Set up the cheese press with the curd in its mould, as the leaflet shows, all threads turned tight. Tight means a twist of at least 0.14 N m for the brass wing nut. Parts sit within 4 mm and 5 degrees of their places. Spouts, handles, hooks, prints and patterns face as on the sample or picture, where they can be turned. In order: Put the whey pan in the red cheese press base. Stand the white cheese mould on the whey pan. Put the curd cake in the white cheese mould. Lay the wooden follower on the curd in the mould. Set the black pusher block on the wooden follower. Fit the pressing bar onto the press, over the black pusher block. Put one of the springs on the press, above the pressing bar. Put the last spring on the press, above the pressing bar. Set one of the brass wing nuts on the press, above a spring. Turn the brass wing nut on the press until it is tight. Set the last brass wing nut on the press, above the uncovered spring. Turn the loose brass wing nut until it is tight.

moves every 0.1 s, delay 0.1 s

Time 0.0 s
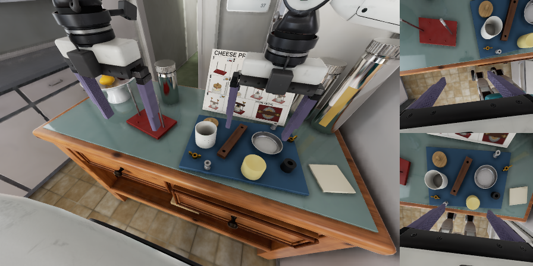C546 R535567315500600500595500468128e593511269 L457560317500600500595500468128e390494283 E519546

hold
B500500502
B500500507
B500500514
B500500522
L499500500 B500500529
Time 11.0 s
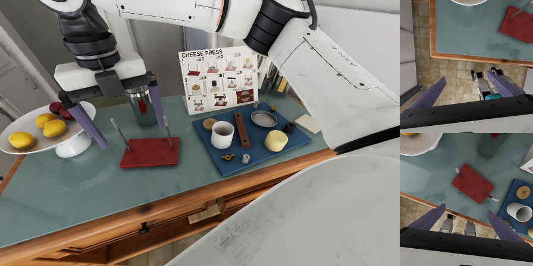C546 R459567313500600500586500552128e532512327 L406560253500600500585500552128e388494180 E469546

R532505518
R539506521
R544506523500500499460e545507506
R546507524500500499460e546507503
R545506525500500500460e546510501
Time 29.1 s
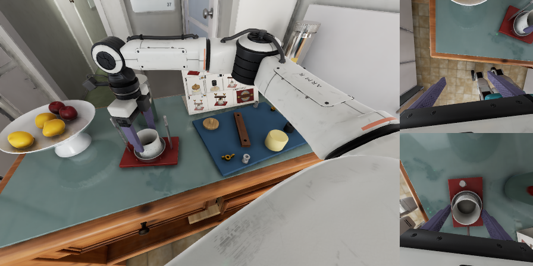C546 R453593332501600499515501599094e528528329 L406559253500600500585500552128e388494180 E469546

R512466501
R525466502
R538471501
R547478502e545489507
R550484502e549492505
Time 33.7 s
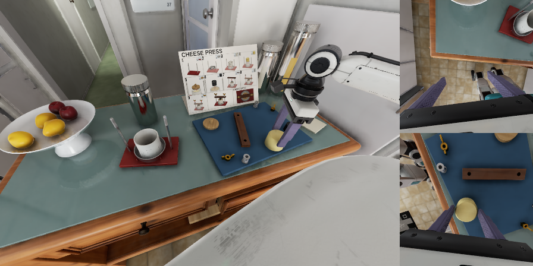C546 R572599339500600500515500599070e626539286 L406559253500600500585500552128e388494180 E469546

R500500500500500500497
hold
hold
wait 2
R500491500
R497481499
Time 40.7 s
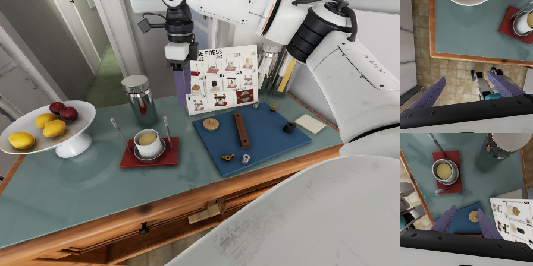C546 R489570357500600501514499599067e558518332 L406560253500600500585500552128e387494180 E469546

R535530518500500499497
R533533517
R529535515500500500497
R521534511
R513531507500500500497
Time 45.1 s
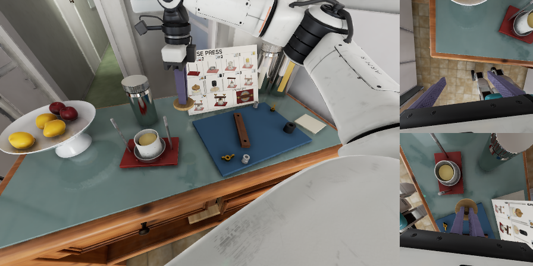C546 R483568353500600500515500599014e553517332 L406560253500600500585500552128e388494180 E469546

R456485476e459488491
R457497473e463494491
R460509472
R468525475
R477538480500500500500
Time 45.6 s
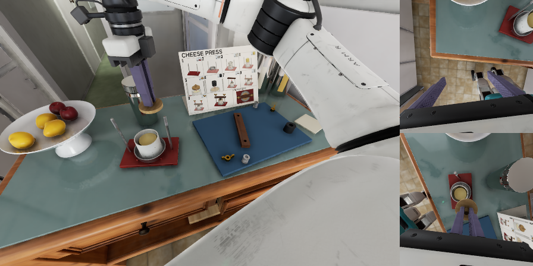C546 R460563339500600500515500599014e532512327 L406560253500600500585500552128e388494181 E469546

R487541488
R494537494
R498528497
R500519499e502506502
R500509500
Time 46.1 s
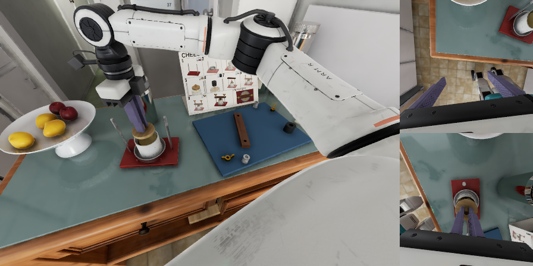C546 R453582332501600500515500599014e527522328 L406560253500600500585500552128e388494180 E469546

hold
R500499500
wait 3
R500505500
R500510500
R500511500
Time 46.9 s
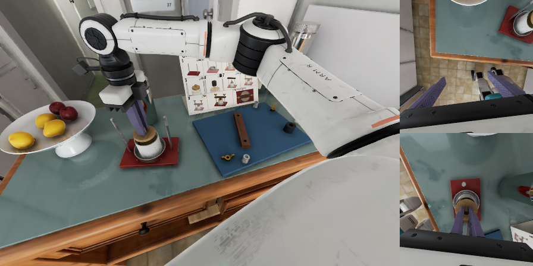C546 R453585332500600500515500599014e528522328 L406560253500600500585500552128e388494180 E469546

R500509500
R500509500
R500508500
R501505500
hold
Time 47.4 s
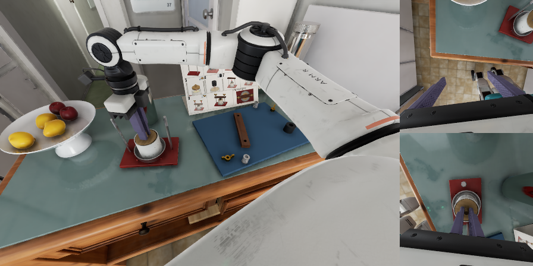C546 R453591332500600500515500599014e528525329 L406560253500600500585500552128e388494180 E469546

hold
hold
R500500500500500500514
hold
hold
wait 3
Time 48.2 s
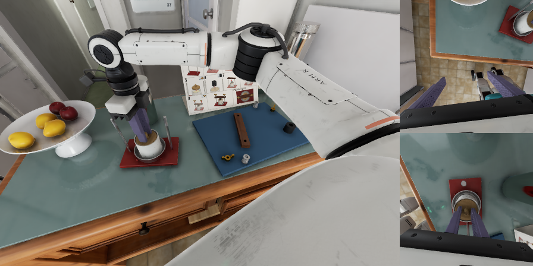C546 R453591332500600500515500599028e528525329 L406560253500600500585500552128e388494180 E469546

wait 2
R500492500
R500482500500500500530
R501471500
R505464501
R515460503e513479499
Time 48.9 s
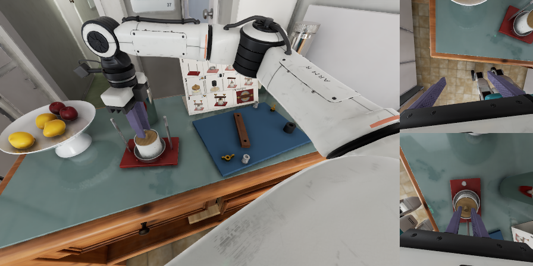C546 R453584332500600500515500599028e528522328 L406560253500600500585500552128e388494180 E469546

R526460505e523478501
R537467507
R545477508
R549486509
R550492510
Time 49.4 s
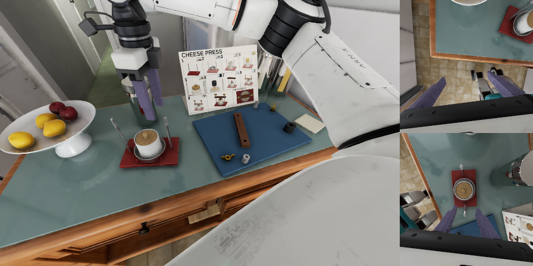C546 R469565335500600500515500599058e543514330 L406560253500600500585500552128e388494180 E469546

R551497510e547502501
R551500509
R551503509
R551506510
R551507510
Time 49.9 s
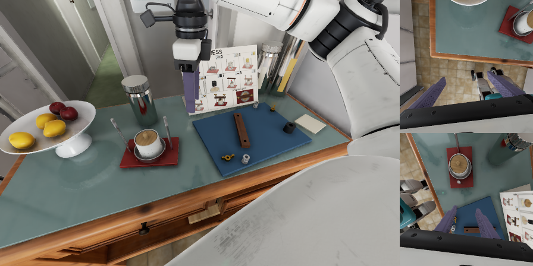C546 R494564340499600500515500599058e569517330 L406560253500600500585500552128e387494180 E469546

R551508509
R551508509e542511484
R551509510e540510481
R550509510
R550509510
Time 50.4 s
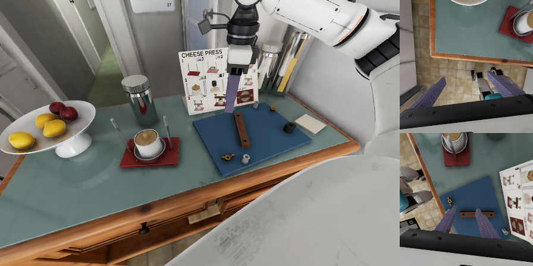C546 R525568346500600500515500599058e593523322 L406560253500600500585500552128e388494180 E469546

R550509510
R550510510
R550510511
R550511511
R549514510
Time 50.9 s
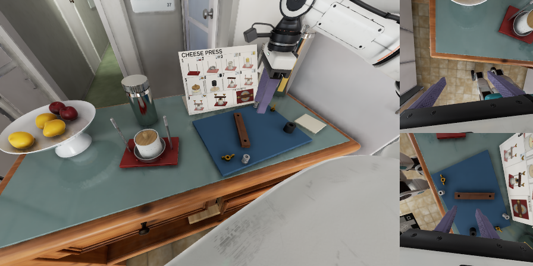C546 R553573352500600500514500599058e610531310 L406560253500600500585500552128e388494180 E469546

R549516510
R548517510
R547520509
R545524508
R541527508
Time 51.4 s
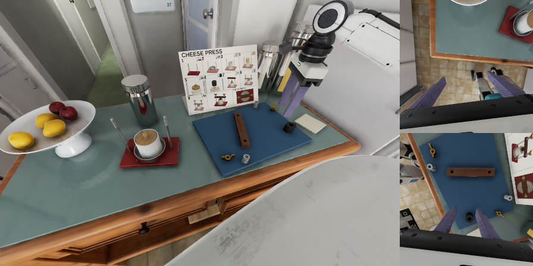C546 R577581357500600500515500599058e620536297 L406560253500600500585500552128e388494180 E469546

R532528507
R523528505
R513523502
R505516501
R501508501
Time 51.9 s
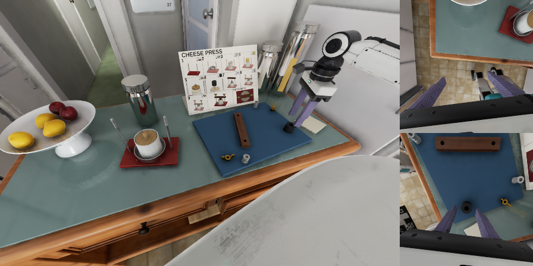C546 R595597360500600500515500599058e623538291 L406560253500600500585500552128e388494180 E469546

hold
hold
hold
R500508499e500504499 Le500499500
R500516499500500500490
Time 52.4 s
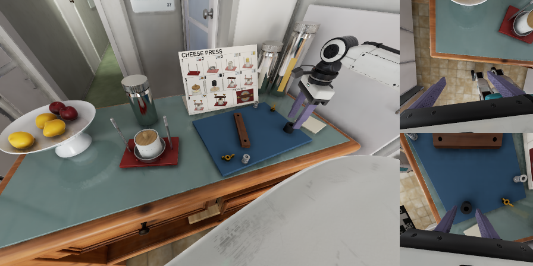C546 R596599360500600500515500599058e624538291 L406560253500600500585500552128e388494180 E469546

R499519500
R500518500
R500510500
hold
hold
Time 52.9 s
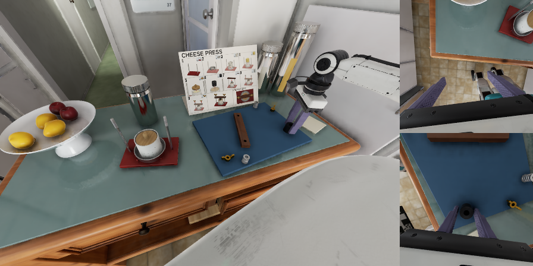C546 R596608360500600500515500599048e624539290 L406560253500600500585500552128e388494180 E469546

R500500500500500500486
hold
hold
hold
R499492500
R497482500
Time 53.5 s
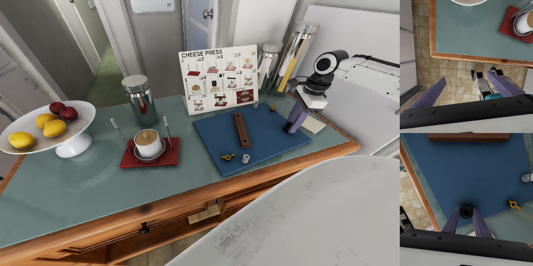C546 R596607360500600500515500599037e624539290 L406560253500600500585500552128e388494180 E469546

R491473499
R483468496
R472467494
R464468493
R459471492
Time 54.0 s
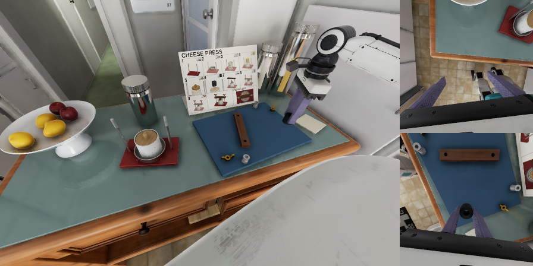C546 R586591358500600501515499599037e623538293 L406560253500600500585500552128e388494180 E469546

R456474491
R454477491
R453478491
R452480491
R452481491e478487524
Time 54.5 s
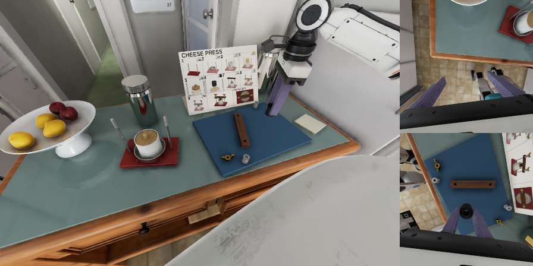C546 R562578353501600500515500599037e615534304 L406560253500600500585500552128e388494180 E469546

R452482492e476485524
R452482492e474485523
R451484492e470484523
R451484492
R451484492
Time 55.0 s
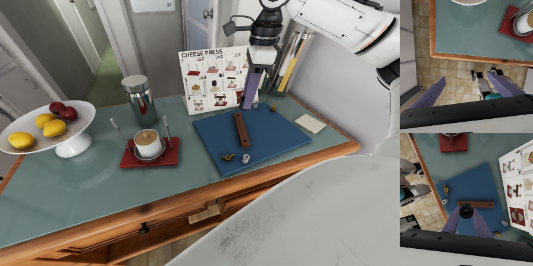C546 R535568349501600500515500599037e601526317 L406560253500600500585500552128e388494180 E469546

R451485492
R450487493
R450488493e460484513
R450489492e459482509
R450489492e458479505
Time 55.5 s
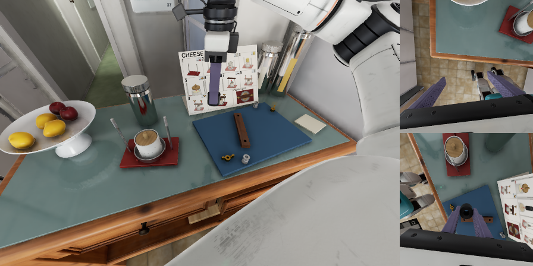C546 R507561344501600500515500599037e579518327 L406560253500600500585500552128e388494180 E469546

R449492492e457480502
R449494492e456486501
R449498491e455492500
R449503490e455496498
R451509490e456500496
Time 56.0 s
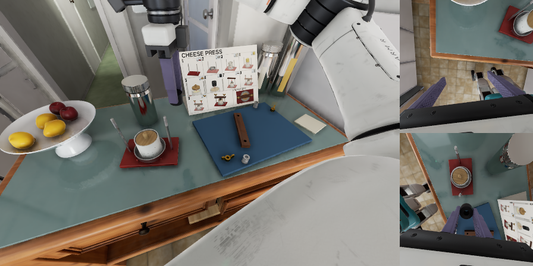C546 R479558339501600500515500599037e554509329 L406560253500600500586500552128e388494180 E469546

R452515490e458504495
R457523489e463508495
R463530490e470512496
R474534493e480515499
R484532495
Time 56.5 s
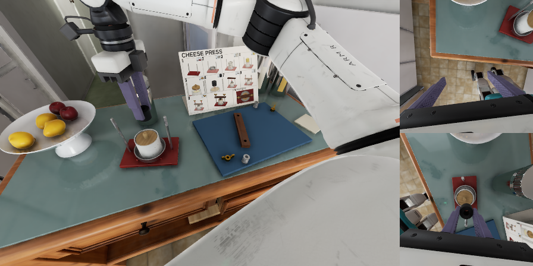C546 R456569333501600500515500599037e531512326 L406560253500600500585500552128e388494181 E469546

R493525497
R497517499
R500508500
R500502500
hold
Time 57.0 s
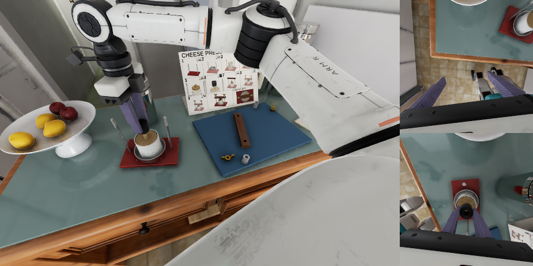C546 R453580332500600500515500599037e528517327 L406560253500600500585500552128e388494180 E469546

hold
R501505499
R501509499
R501510500
R500509500
R500510500
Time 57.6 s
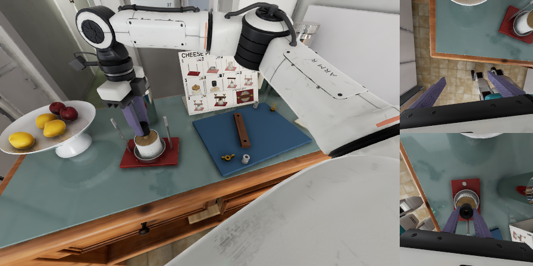C546 R453583332500600500515500599037e528519327 L406560253500600500585500552128e388494180 E469546

R500512500
R500512500
R500509500
R500504500
hold
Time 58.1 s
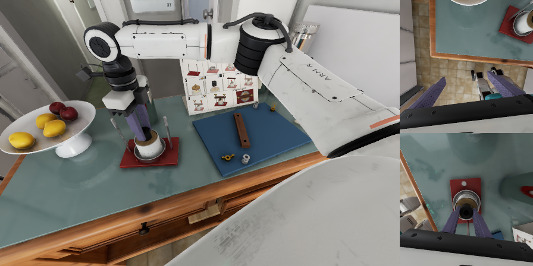C546 R453588332500600500515500599037e528522328 L406560253500600500585500552128e388494180 E469546

hold
R500500500500500500514
hold
hold
hold
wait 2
